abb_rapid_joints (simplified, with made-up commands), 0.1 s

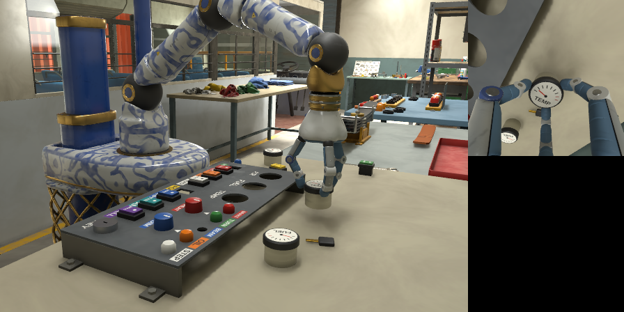R joints 4 47 -16 69 13 66 -25, 620 -133 72, 0 0 -100, 100 7 0, 53, tips 0 -34 146, 30 17 146, -30 17 146. Torso joints 495. Base. Camera 846 -897 322, -47 85 -24, 88 48 1
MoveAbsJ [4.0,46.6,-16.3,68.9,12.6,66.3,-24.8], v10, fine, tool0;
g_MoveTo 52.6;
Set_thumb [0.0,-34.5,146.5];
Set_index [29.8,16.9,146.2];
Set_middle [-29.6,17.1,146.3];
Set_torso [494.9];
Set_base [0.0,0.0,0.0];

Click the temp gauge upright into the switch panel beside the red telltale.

MoveAbsJ [2.7,43.9,-19.6,67.1,13.9,71.4,-12.5], v300, fine, tool0;
g_MoveTo 38.0;
Set_thumb [0.0,-26.8,144.8];
Set_index [19.5,10.9,143.1];
Set_middle [-18.8,11.0,143.1];
